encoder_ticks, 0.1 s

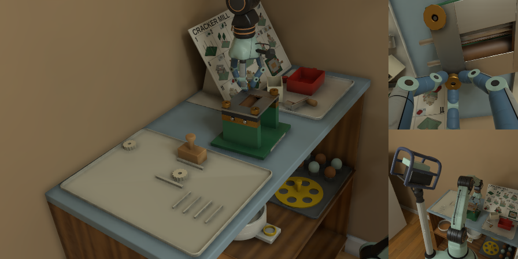R joints 17 25 93 4 55 -47, 490 -143 140, -1 2 -100, 88 47 0, 18, tips 0 -17 146, 15 8 146, -15 8 146. Torso joints 279. Base. Camera 303 1030 713, 25 -82 -52, -97 -24 -9
2237,2333,3105,2091,2678,1518,18,0,-17,146,15,8,146,-15,8,146,279,0,0,2048

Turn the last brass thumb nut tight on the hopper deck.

2237,2333,3104,2091,2679,1697,3,0,-2,139,-5,-1,135,4,-4,134,279,0,0,2048
